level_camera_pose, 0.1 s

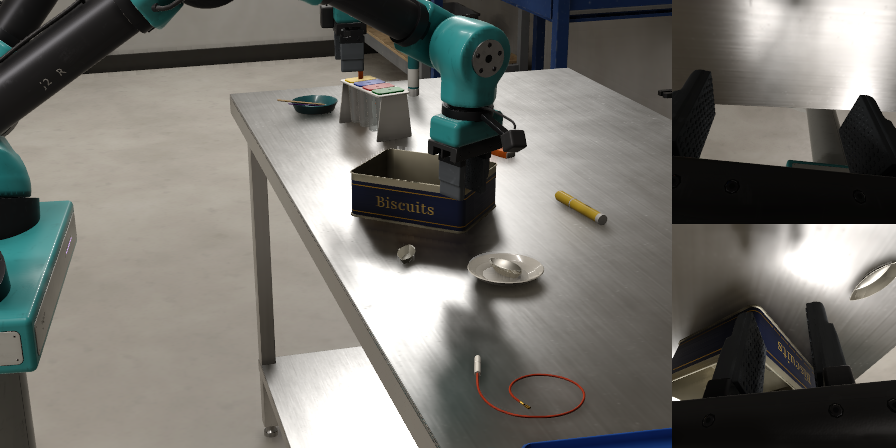R 164 498 1472, -3 100 4, -75 0 -67, 33. L 13 418 1945, 0 100 0, 10 0 -99, 94. Camera 589, -1 35 94, 100 2 0
R541624618497600504425500433033 L503604736500600500510500401094

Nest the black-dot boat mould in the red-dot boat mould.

R536624630495600506428500431033
